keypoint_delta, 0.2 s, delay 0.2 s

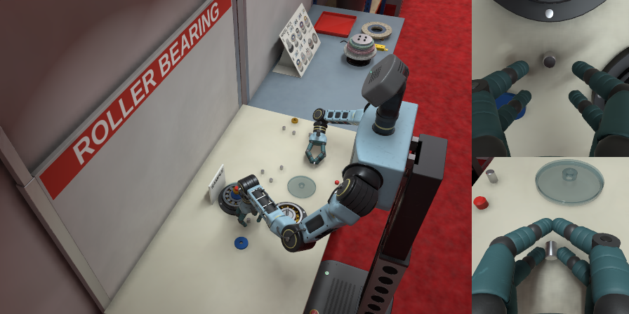R 296 1464 1355, -22 50 -84, -97 0 26, 0, tips 18 -4 131, 19 9 131, -19 15 131, -19 -13 131. L -17 1455 1024, 0 100 0, 93 0 36, 43, tips 19 30 131, 19 -30 131, -19 -30 131, -19 30 131. Base. Camera 1499, -4 72 69, 100 5 0

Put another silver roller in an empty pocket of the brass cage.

R496466480506544531506544532t500503499i500496498m500495498r500505498 L500500500504500501496500498t500500500i500499500m500500500r500500500 B500500500
